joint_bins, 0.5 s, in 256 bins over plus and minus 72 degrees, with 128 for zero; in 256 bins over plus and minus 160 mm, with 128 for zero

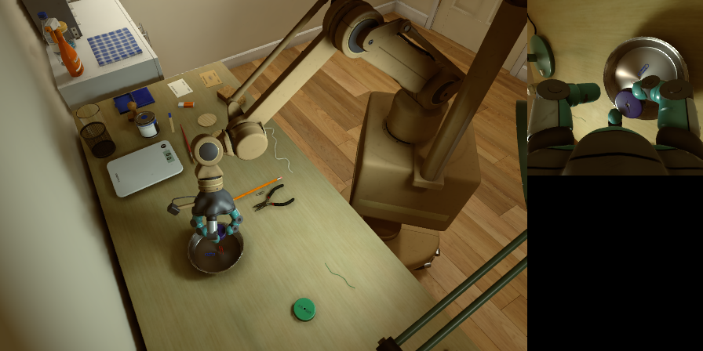R joints -38 52 130 35 79 106, 495 520 853, -20 56 -80, 26 -76 -60, 48, tips 0 -32 109, 31 18 111, -31 18 111. Torso joints 22. Camera 236 893 1608, 20 -60 -77, -96 -27 -4

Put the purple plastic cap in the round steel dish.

126 137 130 128 126 131 64 128 128 128 128 128 128 128 128 128 128
